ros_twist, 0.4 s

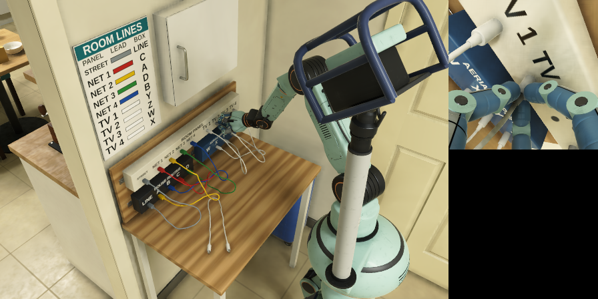R 636 -156 209, 86 1 -51, 26 -87 43, 6, tips 0 -12 147, 8 5 145, -11 4 146. Base. Camera -186 913 1200, 46 -61 -64, -80 -60 -1

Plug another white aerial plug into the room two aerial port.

twist: {linear: {x: -0.015, y: -0.001, z: -0.004}, angular: {x: 0.00, y: 0.00, z: 0.00}}
gripper: {position: 0.000}
thumb: {thumb_x: 0.000, thumb_y: 0.004, thumb_z: -0.002}
index: {index_x: -0.007, index_y: -0.004, index_z: -0.003}
middle: {middle_x: 0.005, middle_y: -0.003, middle_z: -0.005}
cmd_vel: {linear: {x: 0.000, y: 0.000}, angular: {z: 0.000}}
